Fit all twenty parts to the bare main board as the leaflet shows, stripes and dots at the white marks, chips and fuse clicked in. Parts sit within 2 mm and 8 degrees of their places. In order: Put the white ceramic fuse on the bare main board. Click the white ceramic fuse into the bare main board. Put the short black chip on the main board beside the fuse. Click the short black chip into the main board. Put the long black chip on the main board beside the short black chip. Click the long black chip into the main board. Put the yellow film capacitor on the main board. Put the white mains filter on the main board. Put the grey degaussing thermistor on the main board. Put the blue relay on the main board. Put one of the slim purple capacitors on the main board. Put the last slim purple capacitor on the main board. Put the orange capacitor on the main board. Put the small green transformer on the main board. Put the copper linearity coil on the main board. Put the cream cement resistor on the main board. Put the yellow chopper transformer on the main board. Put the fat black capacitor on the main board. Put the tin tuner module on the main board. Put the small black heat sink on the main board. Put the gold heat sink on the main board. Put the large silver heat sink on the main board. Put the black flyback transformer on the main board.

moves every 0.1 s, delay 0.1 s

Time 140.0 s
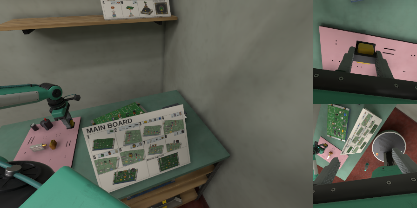C540 R532492322486598515586519453110e589481247 L384644374500600501532501405041e356555292

L536489507500464500500
L538493507500459500500
L544495508500457500500
L552497509500457500500
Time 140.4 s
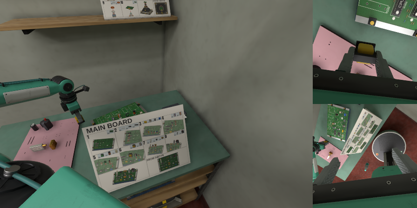C540 R532492322486598515586519453110e588481247 L399640377500600500575500434041e359560299

L558498510500457500500
L559498510501456500500
L556499510501456500500
L550500509501457499500
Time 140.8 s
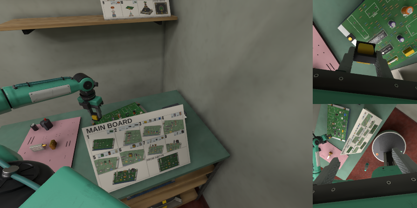C540 R532492322486598515586519453110e588481247 L422640381499600500600501491041e367571312

L542501507501457499500e521517525
L535503505500459499500e520514522
L533505505500468500500e520513521
L533509505500479500500e522515521
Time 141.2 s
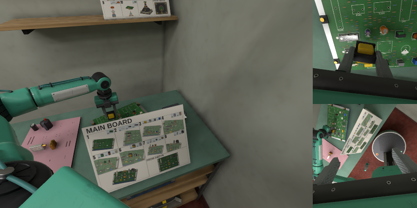C540 R532492322486598515586519453110e588481247 L439642385500600500587500548041e375577322

L531516505501490500500
L526521504
L515520502
L506514500
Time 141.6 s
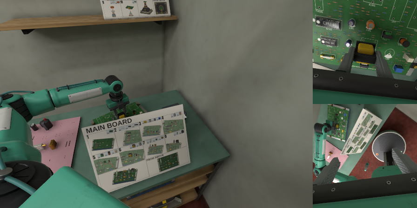C541 R532492322486598515586519453110e588481247 L451650387500600500580500559041e382583327

L501507498
hold
hold
hold
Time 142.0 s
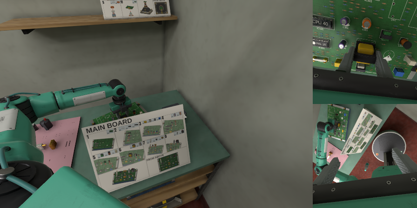C540 R532492322486598515586519453110e588481247 L452652387500600500580500559041e382584327

L500499499
L500500500
L500502500
L500502499
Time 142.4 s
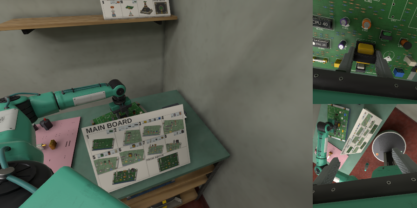C541 R532492322486598515586519453110e588481247 L451653388500600500580500559041e383584328

L501503498
L501503498
L500504499
L500504499
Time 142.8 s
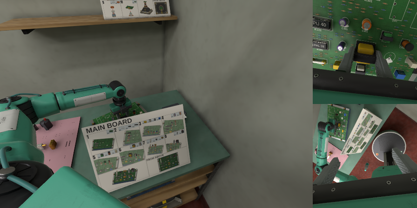C540 R532492322486598515586519453110e588481247 L451655388500600500580500559041e383585328

hold
hold
hold
L500501499500500501510
hold
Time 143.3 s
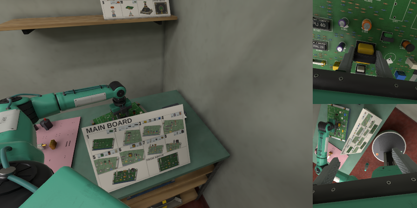C540 R532492322486598515586519453110e588481247 L451655388500600500580500559041e383585328

hold
hold
L501494498
L501485498
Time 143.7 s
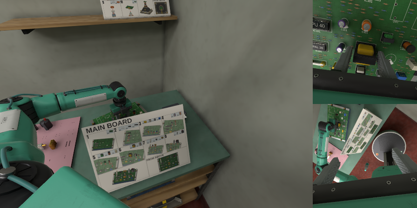C541 R532492322486598515586519453110e588481247 L451656388499600500580501559051e383585328

L499473499
L496463499
L486460498500499500488
L471467496500497500500
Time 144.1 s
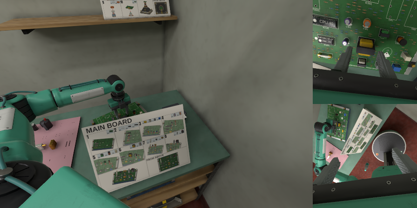C541 R532492322486598515586519453110e588481247 L449643387499600500580500560040e380581326

L455478495500495500500
L442490494500494500500
L436497494500494500500
L435499494500494500500
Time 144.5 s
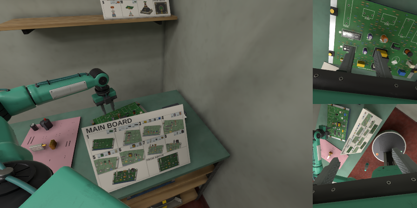C540 R532492322486598515586519453110e588481247 L427637386500600500575500566039e368572315

L436498494500494500500
L436498493500494500500
L435499493500494500500
L435499493500493500500
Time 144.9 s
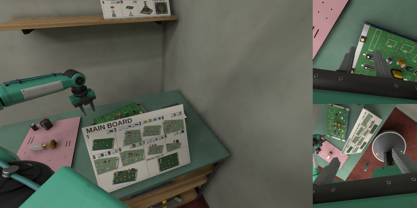C540 R532492322486598515586519453110e588481247 L400637383500600500569500572039e360562302

L435499493500493500500
L436499494500494501500
L435499493500494501500e494492486
L435499493500494500500
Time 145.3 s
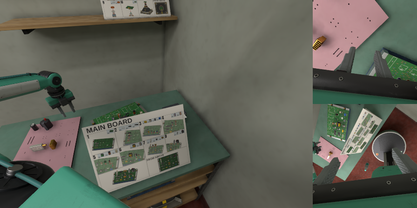C540 R532492322486598515586519453110e588481247 L372637381500600500562500578039e357556294

L435498493500494500500
L436499493500494501500
L437500494500492501500
L440504494500490501500
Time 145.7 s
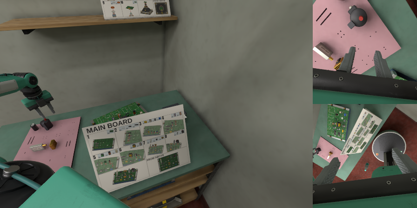C540 R532492322486598515586519453110e589481247 L345637379500600500554500584039e356554291

L446509494500492501500
L451515494
L461520495500499500500
L473526496
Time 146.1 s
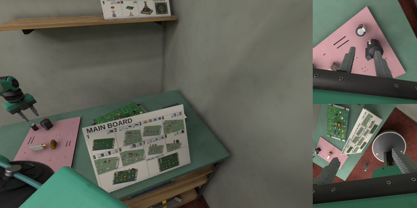C540 R532492322486598515586519453110e589481247 L325644377500600500548500588039e357558295

L485527497
L494521498
L499512498
L500504499
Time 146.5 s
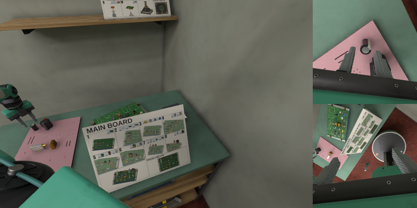C540 R532492322486598515586519453110e589481247 L320653376500600500548500588039e359562299

L501500499
hold
hold
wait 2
L502498499
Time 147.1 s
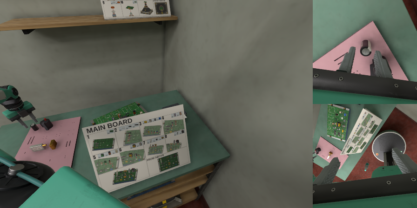C540 R532492322486598515586519453110e589481247 L320653376500600500548500588039e359562300

hold
hold
hold
L499505499
L499511500
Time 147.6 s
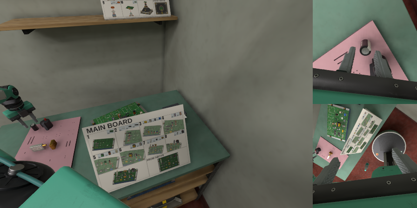C540 R532492322486598515586519453110e589481247 L321653376500600500548500588039e359563300

L500514500
L500513499
L501509498
L501503498
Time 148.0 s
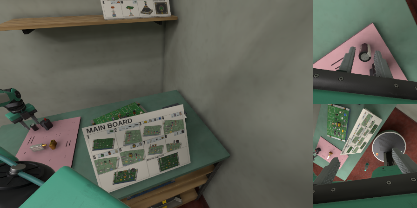C540 R532492322486598515586519453110e589481247 L320660377500600500548500588039e361566303

L500499499
hold
L500499499500500500475
hold
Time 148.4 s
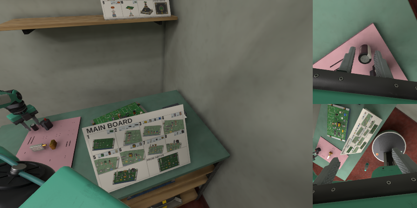C540 R532492322486598515586519453110e589481247 L320660377500600500548500588039e361566303

hold
hold
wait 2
L501492499
L501486499
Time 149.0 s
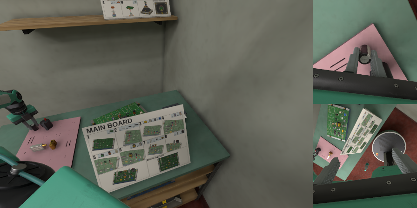C540 R532492322486598515586519453110e589481247 L320660377500600500548500588023e361566303

L501478499
L505473499
L514464500
L524458502500501500500
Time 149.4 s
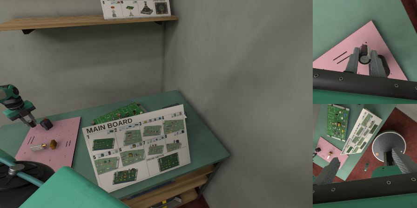C540 R532492322486598515586519453110e589481247 L323649377500600500548500588023e359560298

L535462503500506500500
L542472504500514500500e495494487
L543483504500526500500e497499493
L542490504500536499500
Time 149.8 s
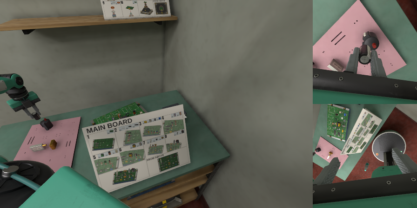C540 R532492322486598515586519453110e589481247 L338637379499600500565500576023e356556292

L548496504500540499500
L557497506500539499500
L563498506500537499500
L565498506500535500500
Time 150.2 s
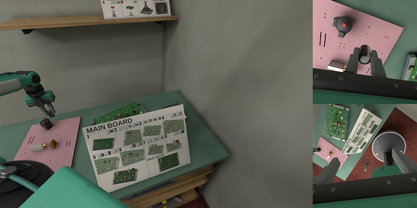C540 R532492322486598515586519453110e589481247 L361636382500600500595500530023e356556293

L565498506500535500500
L565499507500535499500
L565499507500535499500
L565499506500534500500
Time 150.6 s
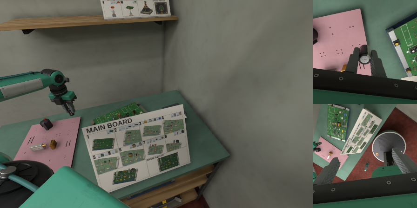C540 R532492322486598515586519453110e588481247 L388636385500600500598500479023e359561299

L565498506500534500500
L564498506500535500500
L564498506500535499500
L565499506500535499500
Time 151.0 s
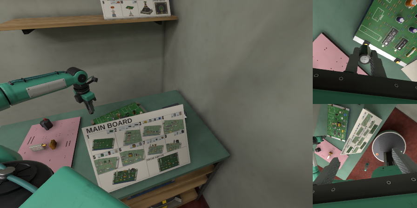C540 R532492322486598515586519453110e588481247 L414636388500600500575500434023e365569311

L565499506500534500500e528519535
L564499506500535500500e531518535
L560499506500538500500
L553501504500540500500
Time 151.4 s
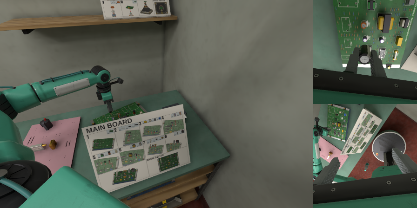C541 R532492322486598515586519453110e588481247 L440636391500600499532500405023e377576324

L543502503501538500500
L535505503501533500500
L535511503500521500500
L538517503
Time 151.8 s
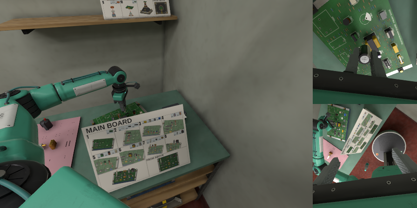C540 R532492322486598515586519453110e588481247 L457639394500600500487500401023e388582333

L533524502
L522527501
L511524499
L504516498501500499500
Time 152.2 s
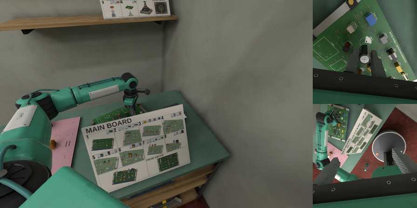C541 R532492322486598515586519453110e587481247 L467650394499600499486499401023e395588336

L501507498
L500502499
hold
hold
